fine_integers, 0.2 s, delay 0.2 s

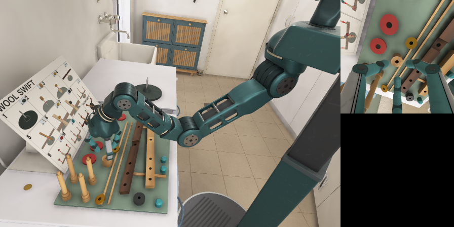R 383 461 82, 0 0 -100, -74 -68 0, 45, tips 0 -31 153, 27 15 152, -27 15 153. Base. Camera -81 687 621, 53 -62 -58, -70 -71 12
38328,46058,8239,28747,-12627,-46,4539,0,-3101,15260,2683,1549,15237,-2684,1549,15258,0,0,0

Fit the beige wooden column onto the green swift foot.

38456,46103,5397,28760,-12628,-25,4335,0,-2856,15260,2486,1455,15234,-2436,1404,15255,7,0,3
